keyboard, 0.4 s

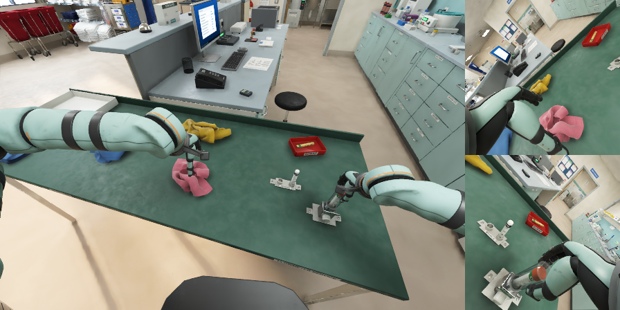R 344 480 293, 0 100 -1, 33 1 94, 41, tips 12 13 104, 17 66 105, 3 66 105. L -113 375 339, 0 100 0, -7 0 -100, 81, tips 13 10 103, 18 -89 104, 3 -89 105. Base. Camera 641, 0 72 69, 100 0 0

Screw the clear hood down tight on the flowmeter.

R> f1 s2 k1 q46 L> s1
